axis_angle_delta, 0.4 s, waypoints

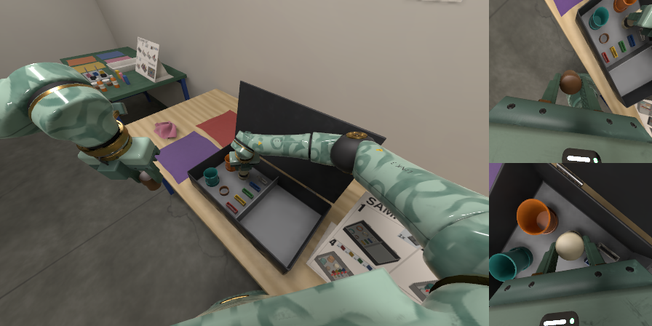R 584 -109 69, 34 -4 -94, -11 -99 1, 46. L 406 159 302, 17 -4 -98, -21 -98 0, 37. Base. Head -12 48. Camera 130 -16 612, 65 -14 -74, -21 -98 0

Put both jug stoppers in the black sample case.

right position: 0.1 -0.1 -1.0; rotation: 0.07 -0.99 0.14 0.1; gripper: 4.1
left position: 0.0 0.0 0.0; gripper: 3.1
